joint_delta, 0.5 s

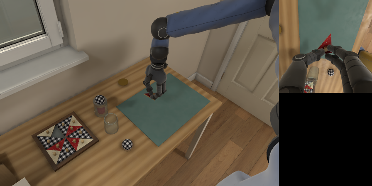R joints 92 85 -112 116 -71 -9 -45, 511 -598 921, 0 1 -100, -97 26 1, 2, tips 0 -13 177, 15 14 179, -15 9 177. Torso joints 831. Camera 266 100 1691, 29 -63 -72, -88 -47 6

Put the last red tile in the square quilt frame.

R542372491486480532764498t500503499i500493498m500500500 T503
